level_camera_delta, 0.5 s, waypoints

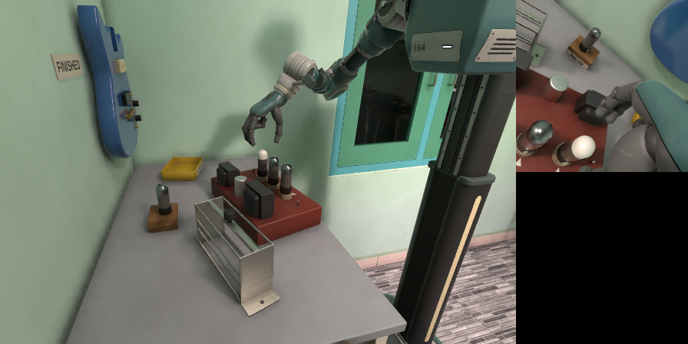R 20 234 772, -1 100 0, -95 -1 -30, 60, tips 15 9 124, 24 84 125, 6 84 126, -10 40 66, -22 39 59. Base. Camera 1220, 0 40 92, 100 0 0

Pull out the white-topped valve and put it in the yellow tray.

R500510504500500500498t500502501i500499500m500498500r500501499l501500499 B500500500
